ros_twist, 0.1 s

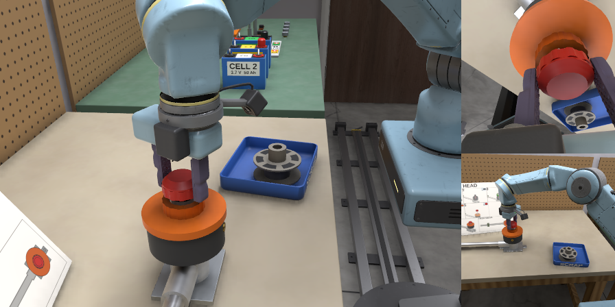R 496 481 146, 0 1 -100, 88 -48 0, 47. Camera 382 917 426, 14 -87 -46, -99 -14 -3

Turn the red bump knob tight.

twist: {linear: {x: 0.039, y: 0.034, z: 0.000}, angular: {x: -0.04, y: 0.09, z: -2.22}}
gripper: {position: 0.037}
